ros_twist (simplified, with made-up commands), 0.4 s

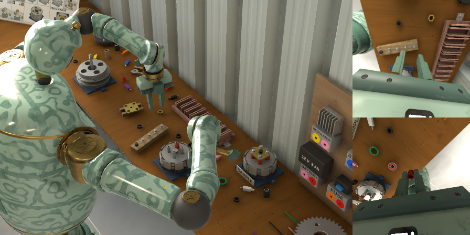R 385 -321 128, -1 0 -100, -59 -81 0, 15. L 472 70 126, 1 -1 -100, 98 -19 1, 29. Base. Camera -287 -1234 1363, 41 64 -65, 82 -57 -4

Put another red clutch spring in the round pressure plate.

right_twist: {linear: {x: 0.031, y: 0.213, z: 0.043}, angular: {x: 0.02, y: -0.01, z: 1.50}}
right_gripper: {position: 0.009}
left_twist: {linear: {x: 0.036, y: 0.224, z: -0.009}, angular: {x: 0.01, y: 0.01, z: 0.83}}
left_gripper: {position: 0.029}
cmd_vel: {linear: {x: 0.000, y: 0.000}, angular: {z: 0.000}}
